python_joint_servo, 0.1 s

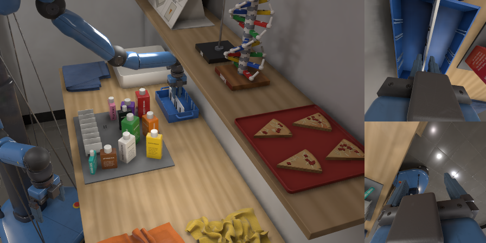R joints 13 4 110 0 -115 -13, 439 -298 152, 0 0 -100, 0 -100 0, 94. L joints 50 37 49 0 -86 -94, 443 647 87, 0 0 -100, -69 -72 0, 20. Torso joints 732. Base. Camera 1168 -848 1133, -33 73 -59, 90 44 4
right.servo_j([0.228, 0.074, 1.924, 0.000, -1.999, -0.228])
right.gripper.move(0.094)
left.servo_j([0.871, 0.651, 0.849, 0.000, -1.497, -1.635])
left.gripper.move(0.020)
torso.move(0.732)
base.move(0.000, 0.000, 0.000)

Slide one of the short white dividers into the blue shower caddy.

left.servo_j([0.870, 0.601, 1.029, 0.012, -1.625, -1.581])
